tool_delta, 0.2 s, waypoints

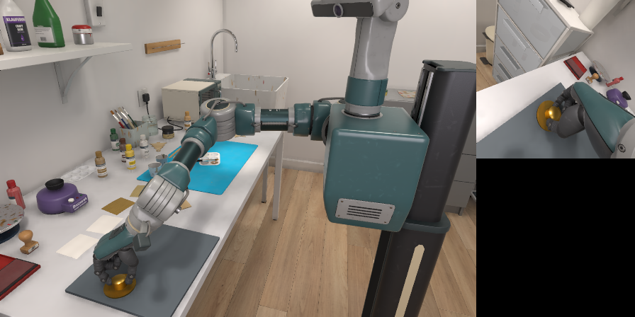R -256 524 518, -1 100 1, -100 -1 -7, 13, tips 15 27 124, 16 66 125, 7 44 72, -10 40 64, -21 40 57. Base. Camera 554, 0 41 91, 100 -1 0

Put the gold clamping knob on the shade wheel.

R500500500500500500487t500511497i501489497m500500497r500500497l501500498 B500500500
